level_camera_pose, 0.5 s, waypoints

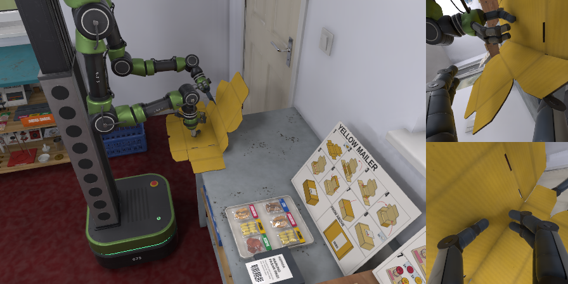R -85 948 1275, 24 78 58, 29 -63 72, 33, tips 0 -22 143, 12 28 147, -12 28 147. L -38 878 1413, 30 8 -95, 37 91 19, 126, tips 0 74 146, 12 -74 146, -12 -74 146. Base. Camera 977, -2 63 77, 100 3 0
R479737569524578558529437572033t500500500i500500500m500500500 L490720603530508405537591519126t500500500i500500500m500500500 B500500500

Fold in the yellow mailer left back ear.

R478741569523578558529437572073t500461502 L482715602529509405531593518126t500501499i500499500m500499500
